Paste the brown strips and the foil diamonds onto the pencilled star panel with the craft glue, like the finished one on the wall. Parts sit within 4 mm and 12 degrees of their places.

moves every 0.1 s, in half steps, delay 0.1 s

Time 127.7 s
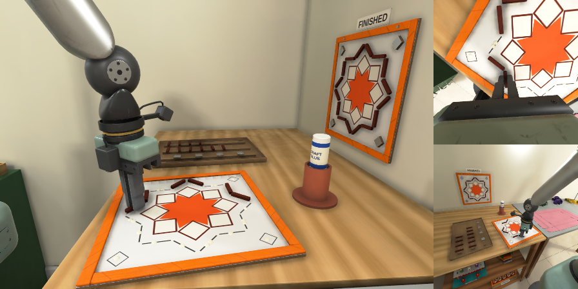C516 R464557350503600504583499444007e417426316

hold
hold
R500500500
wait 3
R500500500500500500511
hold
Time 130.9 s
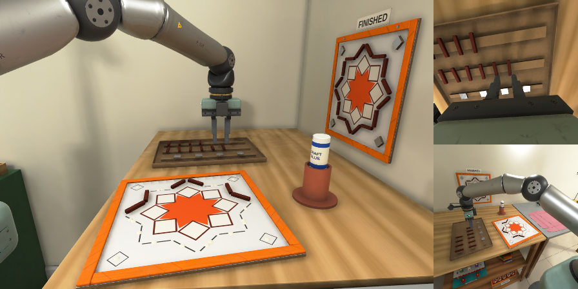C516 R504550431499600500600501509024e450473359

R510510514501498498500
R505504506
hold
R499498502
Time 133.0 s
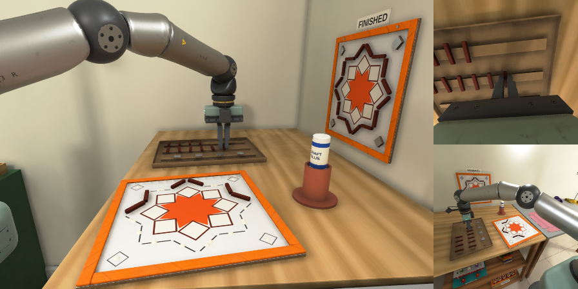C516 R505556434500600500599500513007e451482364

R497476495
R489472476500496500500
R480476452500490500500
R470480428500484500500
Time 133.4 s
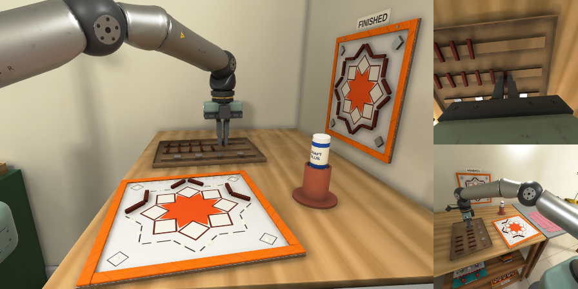C516 R504552432500600500599500514007e450477361

R464486415500478500500
R461490410500476500500
R459494410499476502500
R459496410499476502500
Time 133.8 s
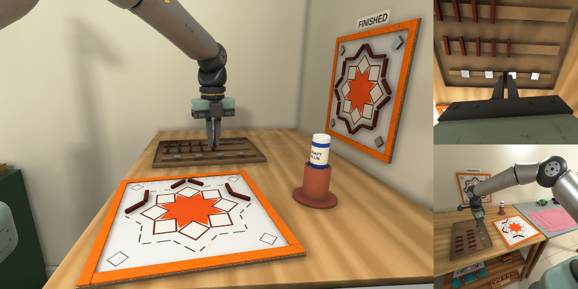C516 R497548415501600500596499529007e447457346

R461496410497476501500
R461498410497476501500
R461498410499476502500
R462500408500476500500
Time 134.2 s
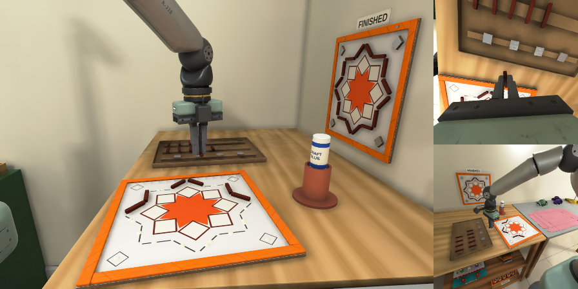C516 R488548395500600500589500546007e441444332

R461502410500476500500
R461502410499476502500
R461502410499476502500
R461504410498476499500
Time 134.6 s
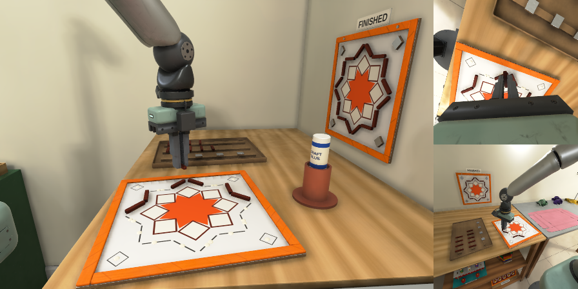C516 R480548374500600500578500562007e433434319

R463506411498476499500
R463510411499476502500
R462512415499478502500
R468514429500482500500
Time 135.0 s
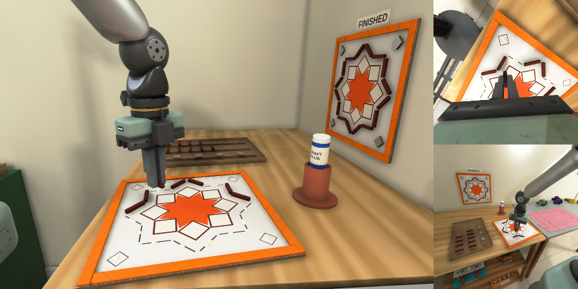C516 R471549354500600500566500576007e423428309

R478514445500486500500
R486514464500490500500
R491512481
hold
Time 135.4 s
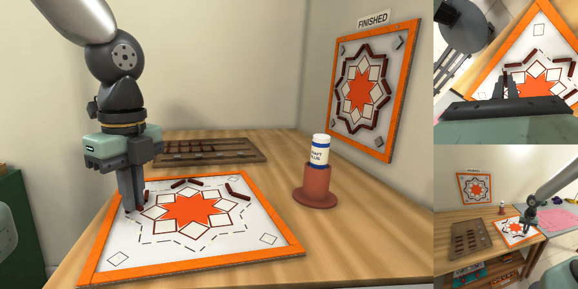C516 R466552342500600500556499583007e418426305

hold
R500500500
hold
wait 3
R500512500
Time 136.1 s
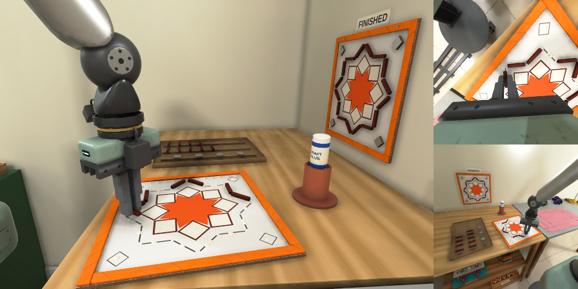C516 R465553341500600500556500583007e418426305

R497524501499500502500
R498522499
R500512500
hold
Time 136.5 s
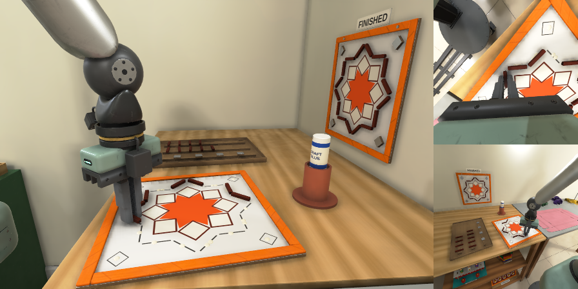C516 R465557341499600500556500583007e422427305

hold
R500500500
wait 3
R500500500500500500511
hold
hold
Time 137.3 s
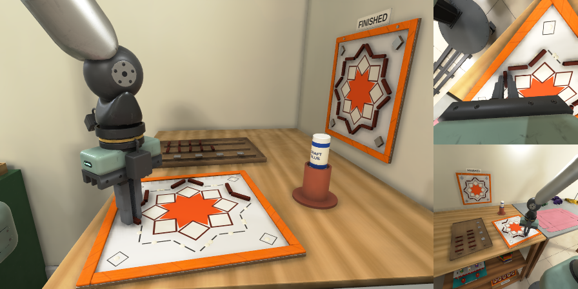C516 R465557341500600500556500583018e422427305

hold
R500496500
R500484500
R503474511498502499506
R507474538500506500500
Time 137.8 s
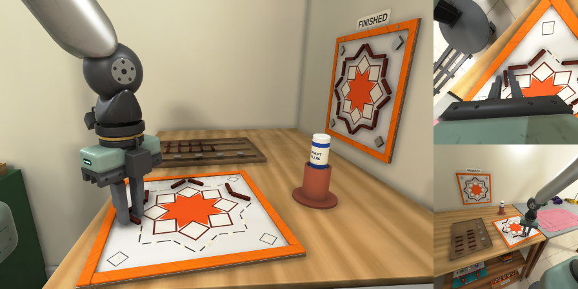C516 R465556341500600500556500583018e420427305

R512478567501512498500
R519482588500520500500
R521484599500524500500
R521490601500524500500
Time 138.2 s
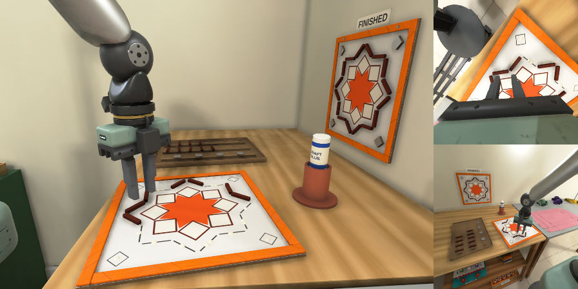C516 R468550354500600500564500577024e422428309

R518492602500524500500
R520494603500524500500
R520494603501526498500
R520496603503526499500
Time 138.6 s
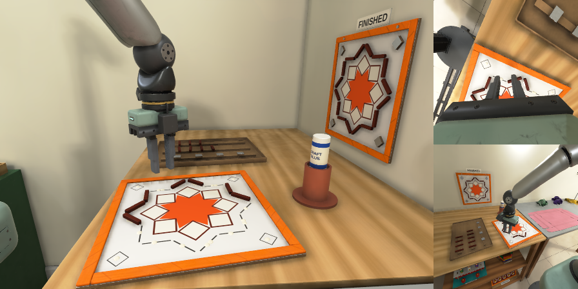C516 R472548377500600499577501564024e430433320

R522498603502524501500
R522498603500524500500
R520500603501526498500
R519500605501526498500
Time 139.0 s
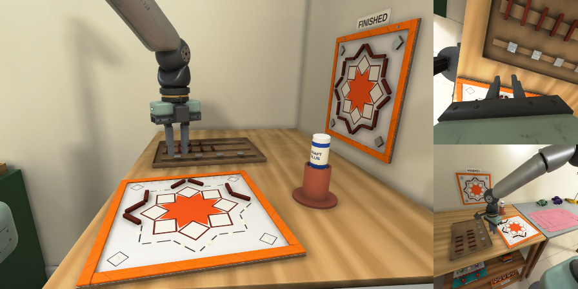C516 R477548399500600499588501548024e437442334

R520502603500526500500
R520504603502526501500
R521506601503524499500
R520508603501524498500
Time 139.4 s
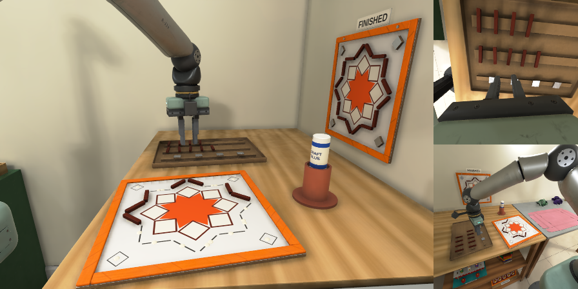C516 R481548423500600499596501529024e441454350

R520510596501524498500
R516512581500520500500
R513512559502512501500
R508512536503506499500
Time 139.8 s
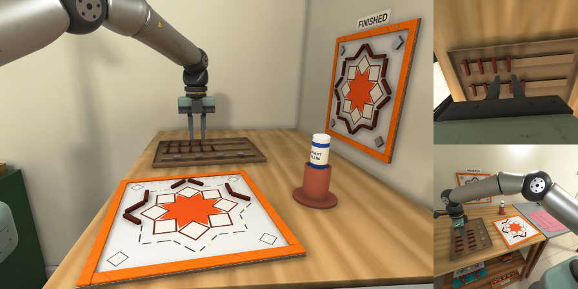C516 R485550443500600499599500512024e442473366

R505508516501504498500
R502504507
hold
hold
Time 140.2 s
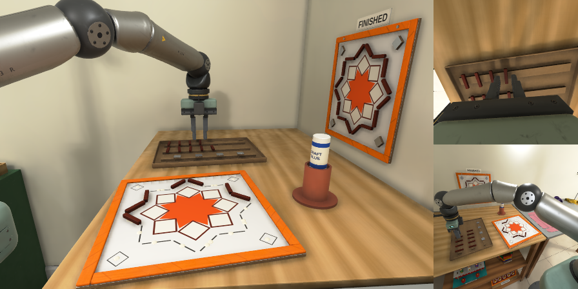C516 R486552448500600499600500508024e442480371

hold
hold
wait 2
R502512501502500501500
R502522501
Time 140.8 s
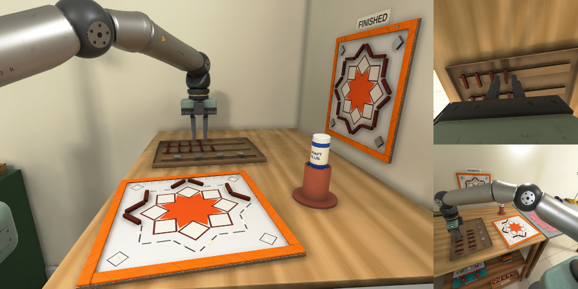C516 R486552448500600500600500508024e442479371

R502518501
R499508502
hold
hold
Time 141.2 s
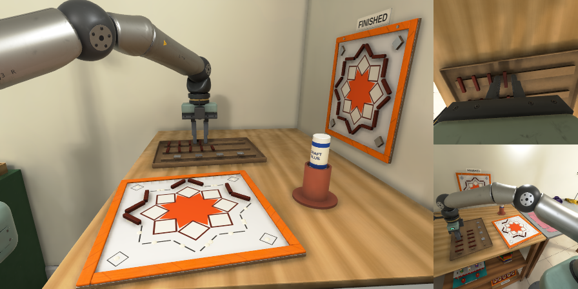C516 R486556448500600500600500508024e442481371

R500500500500500500482
hold
hold
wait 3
R500488500
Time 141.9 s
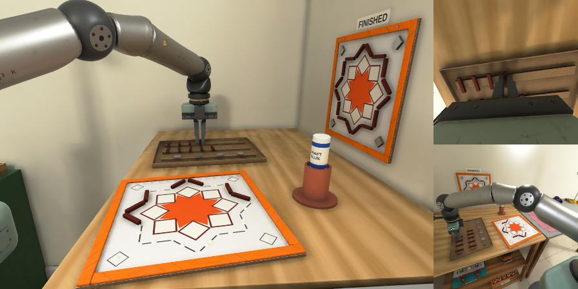C516 R486556448500600500600500508007e442481371

R499476496
R496472472
R493478443500498500500
R490482417
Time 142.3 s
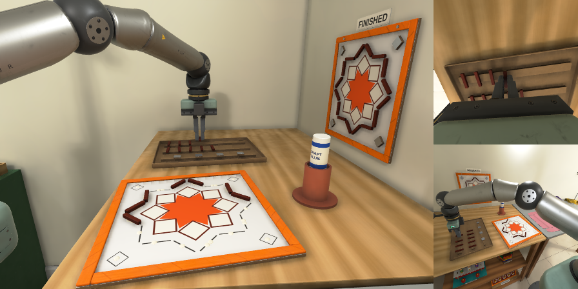C516 R486552446500600500600500508007e442476368

R488486406500498500500
R486488399500498500500
R486492399500496500500
R486496399
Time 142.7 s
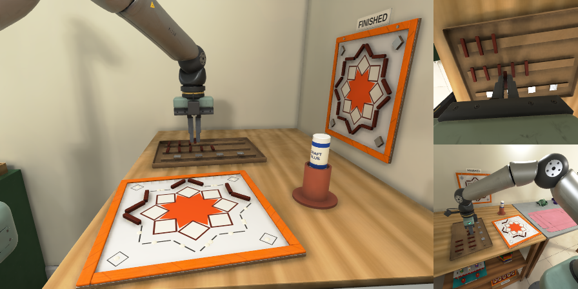C516 R483548426501600501600499510007e441456353

R486498397497498501500
R486498397497498501500
R486498399
R486498399500496500500
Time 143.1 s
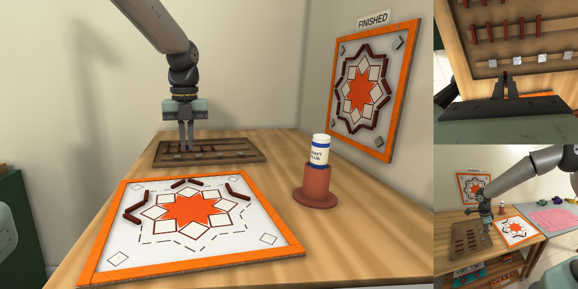C516 R480548403501600500599499512007e437443338

R488500400
R488502400497498501500
R486502399497498501500
R486502399500496500500
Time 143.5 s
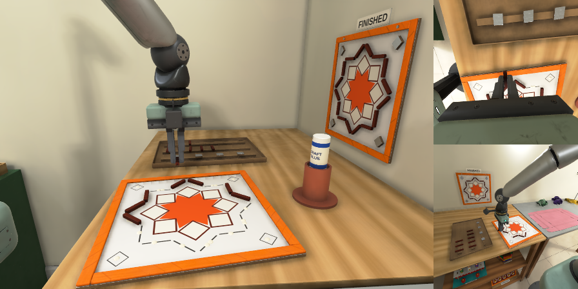C516 R477548381501600500599499514007e431435325

R488504400
R488506400499498502500
R488506400
R488508400498498499500
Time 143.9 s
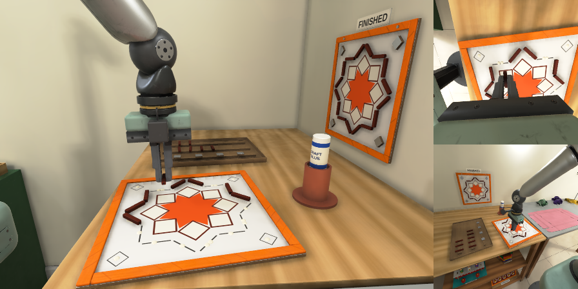C516 R474549358500600501599500516007e424429314

R486512403498496499500
R488514419
R493514437
R496512461
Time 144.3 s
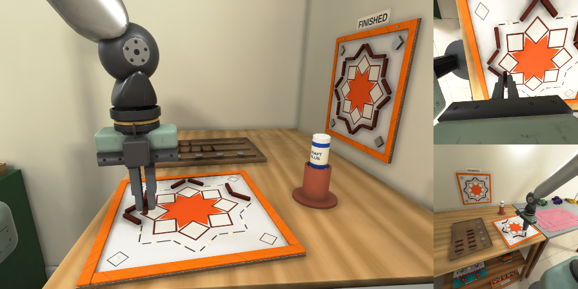C516 R472551338500600500598500518007e418426307

R496510480
R499506491
hold
hold
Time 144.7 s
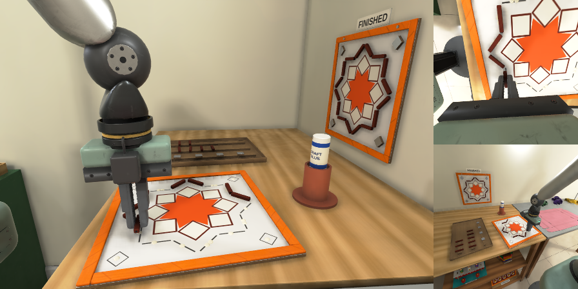C516 R471553332500600500598500519007e418426306

hold
R500502500
hold
hold
hold
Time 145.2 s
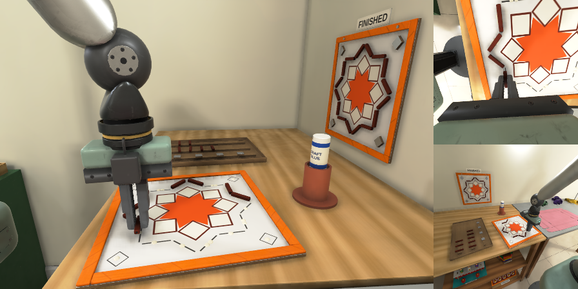C516 R471554332500600500598500518007e418426306

R499510502500498500500
R499518502
R500518500
R502512501
